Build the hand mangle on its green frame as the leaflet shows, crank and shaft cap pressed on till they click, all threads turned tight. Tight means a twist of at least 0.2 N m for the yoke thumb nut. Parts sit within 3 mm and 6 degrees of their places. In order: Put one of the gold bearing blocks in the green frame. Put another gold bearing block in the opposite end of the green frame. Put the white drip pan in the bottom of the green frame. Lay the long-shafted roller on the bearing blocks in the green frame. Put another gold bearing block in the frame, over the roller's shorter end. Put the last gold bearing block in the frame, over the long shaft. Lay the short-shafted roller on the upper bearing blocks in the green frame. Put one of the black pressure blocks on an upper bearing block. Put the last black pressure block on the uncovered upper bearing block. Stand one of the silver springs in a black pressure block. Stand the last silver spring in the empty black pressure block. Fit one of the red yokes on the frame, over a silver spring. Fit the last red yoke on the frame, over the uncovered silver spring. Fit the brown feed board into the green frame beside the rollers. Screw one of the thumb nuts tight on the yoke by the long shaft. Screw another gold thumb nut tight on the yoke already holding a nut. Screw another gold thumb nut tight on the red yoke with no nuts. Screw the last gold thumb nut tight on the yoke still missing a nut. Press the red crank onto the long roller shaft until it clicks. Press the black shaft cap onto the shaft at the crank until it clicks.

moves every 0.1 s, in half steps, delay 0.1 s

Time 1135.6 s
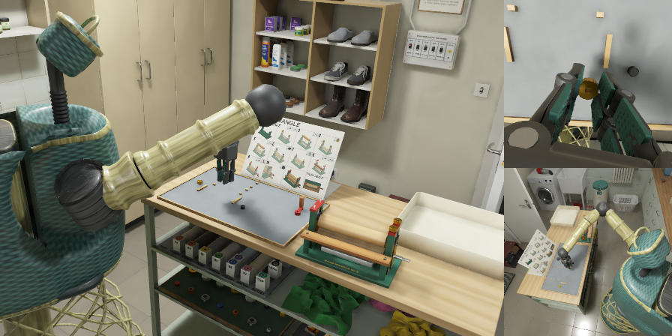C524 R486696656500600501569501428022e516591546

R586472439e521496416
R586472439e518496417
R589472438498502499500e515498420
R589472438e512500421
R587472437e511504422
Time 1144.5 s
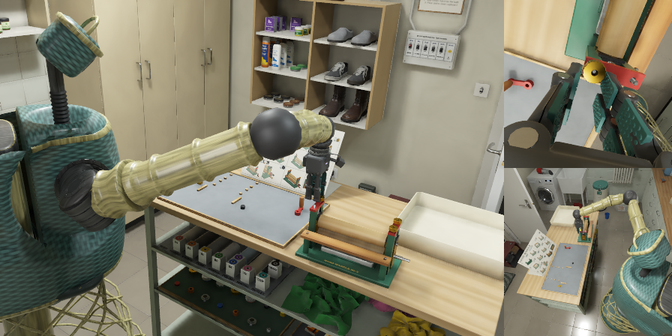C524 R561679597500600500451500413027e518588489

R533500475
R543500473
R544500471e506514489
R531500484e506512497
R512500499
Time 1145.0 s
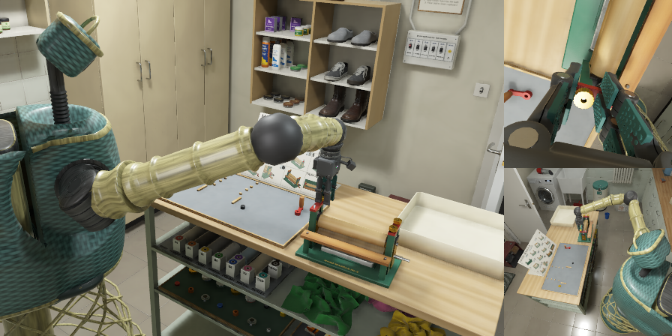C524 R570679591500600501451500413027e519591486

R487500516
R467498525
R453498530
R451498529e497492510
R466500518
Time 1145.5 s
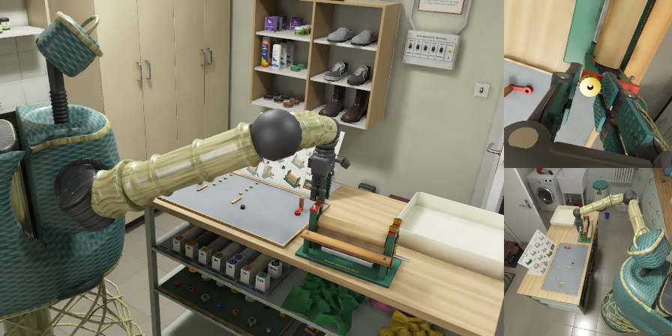C524 R562679596500600500451500413027e518588489

hold
hold
hold
R500498496
R504498488
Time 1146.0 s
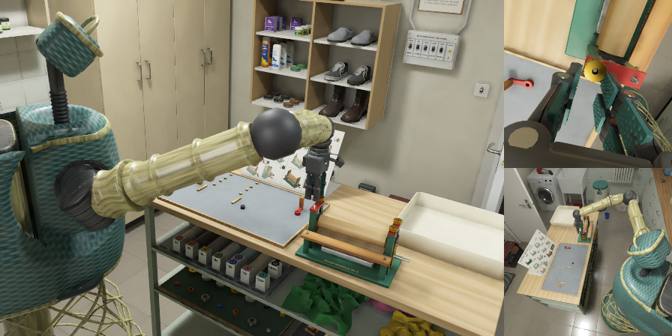C524 R561679597500600500451500413027e518588489

R519500481
R536500474
R545500469e505514487
R543500473e505514491
R526500489e504508502
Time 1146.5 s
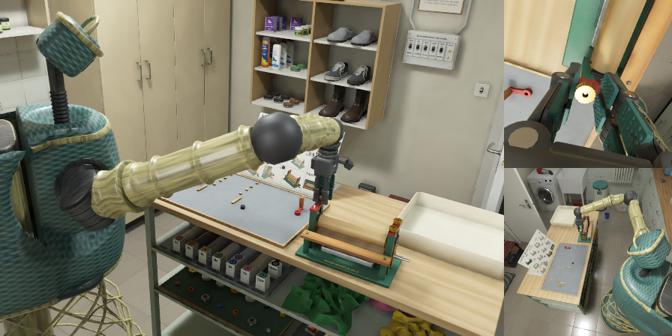C524 R569679592500600501451501413027e519591486

R504500505
R479500518
R461498527
R453498530
R456498524e498492508
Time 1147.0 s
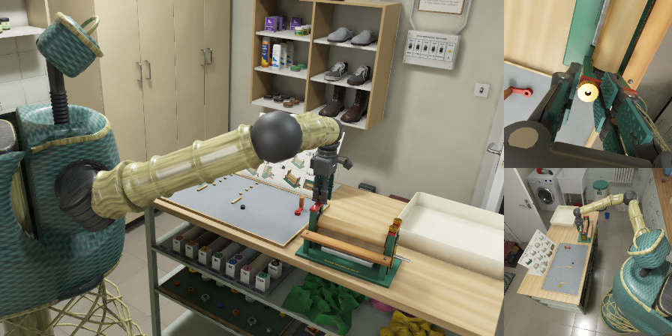C524 R564679595500600500451500413027e518588489

R472498510
R495500493
R520500479
R536500474
R544500471
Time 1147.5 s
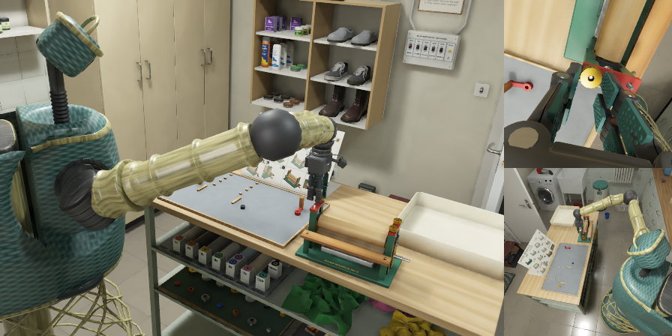C524 R565679594500600501451500413028e518589487

R542500475e506514492
R526500489e505512498
R505500503
R479498518
R461498527
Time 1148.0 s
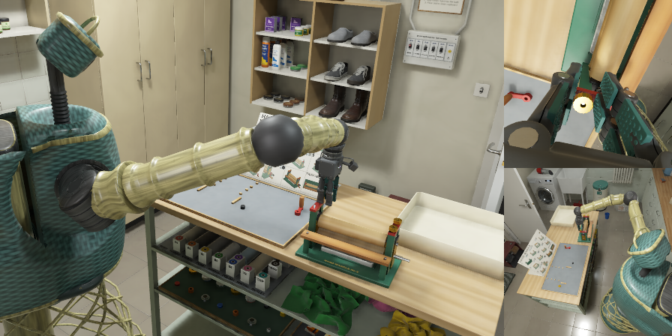C524 R569679592500600500451500413027e519590487

R453498530
R456498524e497490510
R473498509e499498497
R497500494e501504489
R519500481e501508485
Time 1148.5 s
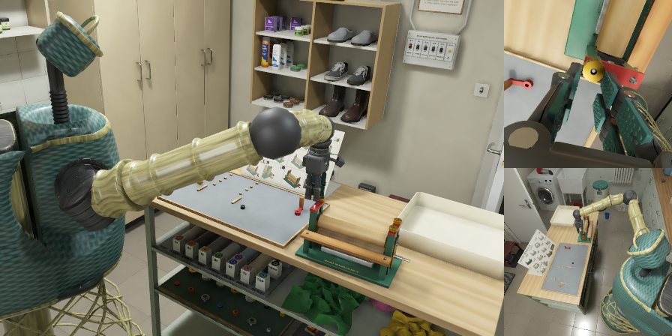C524 R561679596500600500451500413027e518588489

R536500474e503512486
R544500471e504512488
R543500473e504510493
R526500489e504506502
R504500505e502500510
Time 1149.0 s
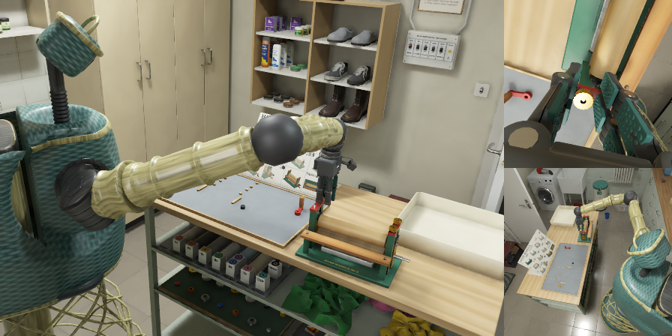C524 R570679591500600501451500413027e519591486

R479500518e500494513
R461498527e498490512
R453498530e497488514
R456498524e495490509
R472498510
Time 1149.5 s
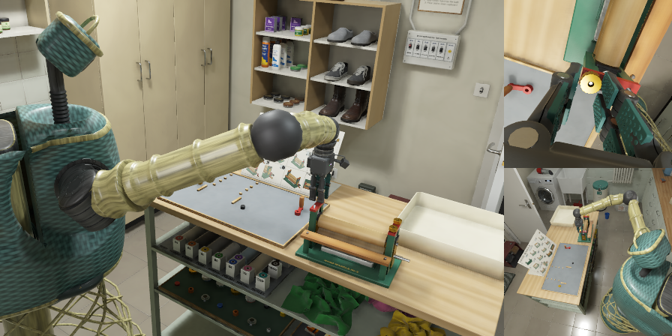C524 R562679596500600500451500413027e518588489

R495500493
R520500479
R537500472
R544500471
R545500474e506514492
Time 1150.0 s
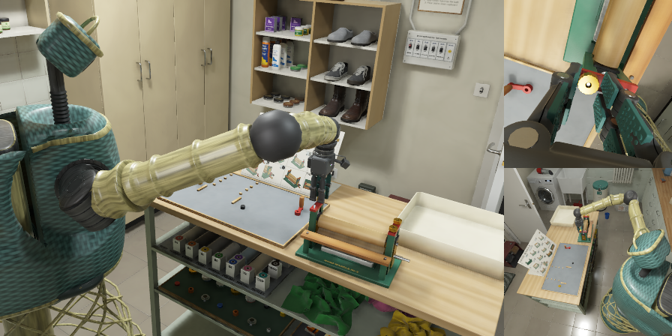C524 R567679593500600501451501413028e518589487

R530502486
R507502504
R479500518
R460496529
R452496532e498490512
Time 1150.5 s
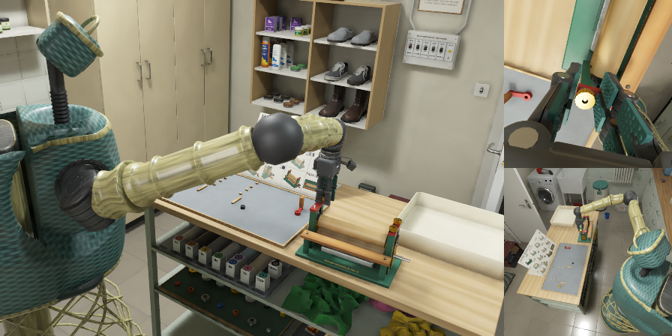C524 R567679594500600500451500413027e518589488

R456498524
R470500509
R492500494
R513500484
R525500482
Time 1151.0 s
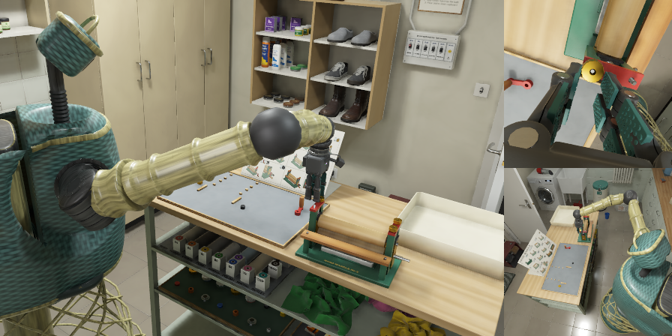C524 R562679596500600500451500413027e518588488

R525500486
R518500491
hold
hold
hold
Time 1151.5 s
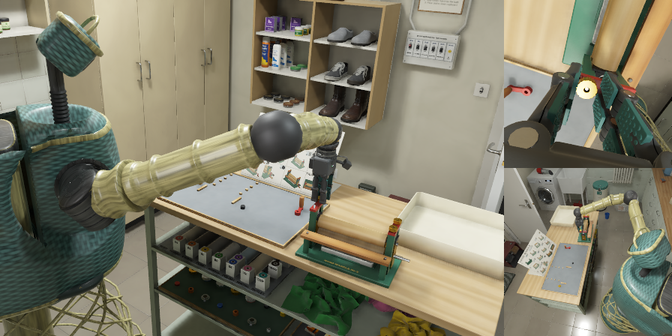C524 R566679594500600500451500413027e518589488

R498500504500460500500e506516497
R498500504500418500500
R500500500500402500500e512530490
R500498500500416500487
R500500500500488500500e503506499
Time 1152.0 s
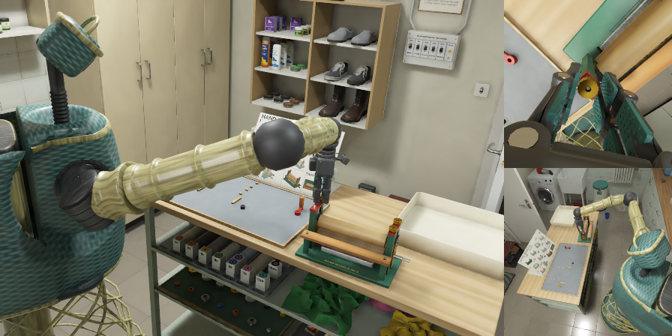C524 R566679594500600500511500401024e520594486

R499498502498562499500
R497498501498598499500e491474513
R497498501500608500500
R497498501501608498500e489472512
R497498501501608498500
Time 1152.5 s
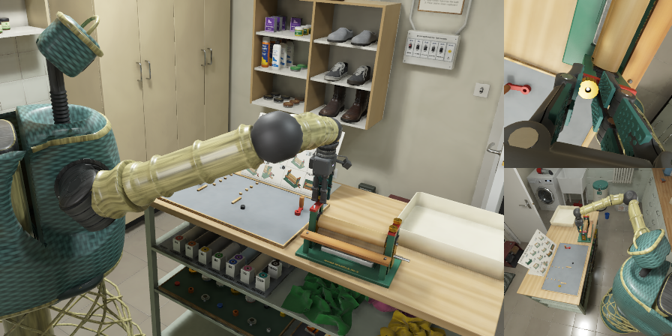C524 R566679594500600500438500421022e518588489

R498498499500612500500e484464519
R497498501500614500500e483464520
R499498502498582499500
R497498501500536500500
hold
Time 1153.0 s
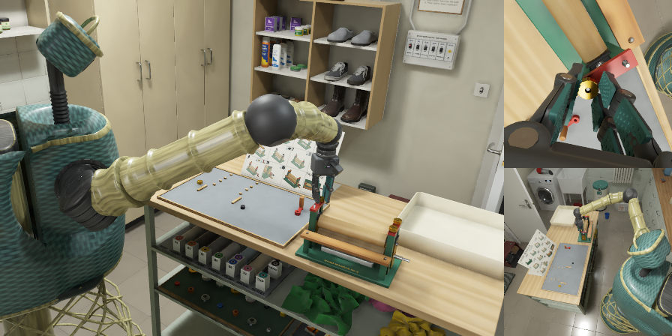C524 R566679594500600500401500486022e515581493

R498498499500502500500
hold
R497498501500516500500
R497498501500534500500e496492507
R497498501500532500500
hold
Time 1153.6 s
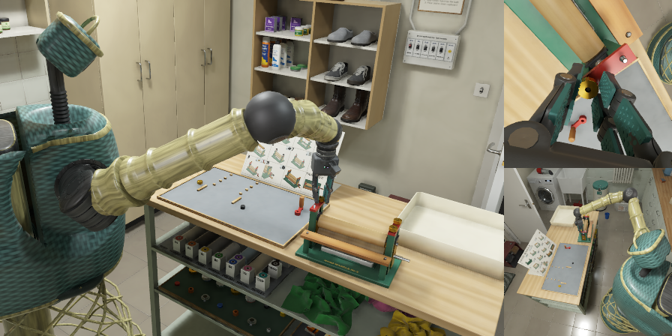C524 R566679594500600500400500501022e514580493

hold
R498498499500500500510
R498498499500500500509
R499498502
hold
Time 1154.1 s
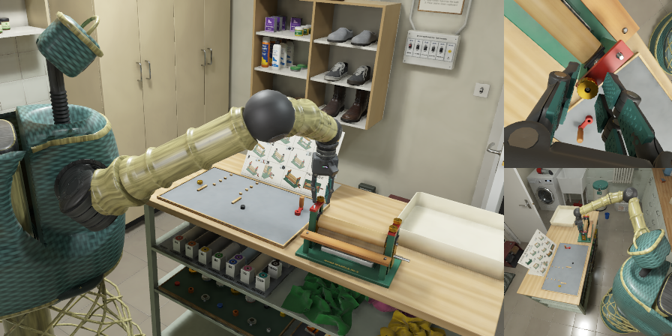C524 R565679594500600500400500504031e514579493

hold
hold
R498498499
hold
hold
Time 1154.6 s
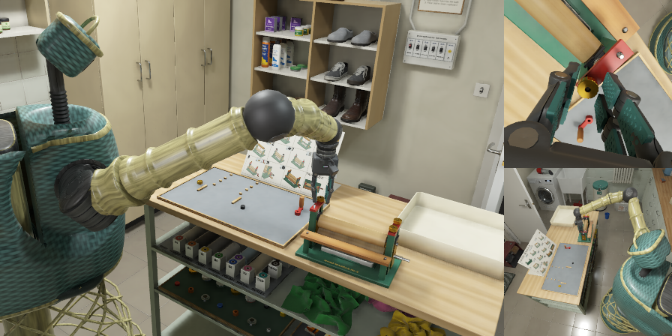C524 R566679594500600500400500504031e514579493

R495480506500498500503
R487462511500492500500
R476468521498480499500e495492504
R466486530498468499500e503502508
R465498533500462500500
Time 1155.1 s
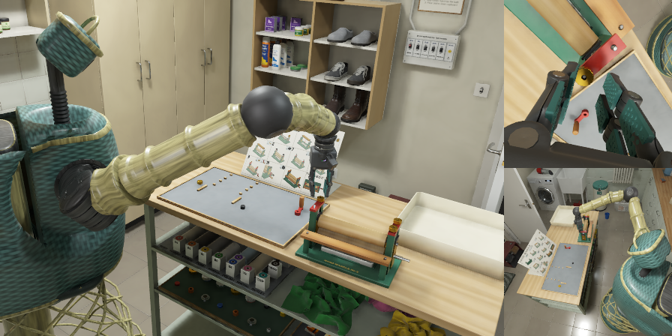C524 R562673597500600500400500494034e513578495

R464500535499462502500
R459500535499464502500
R456500538500464500500e505506516
R458506537500464500500
R461512536502464501500
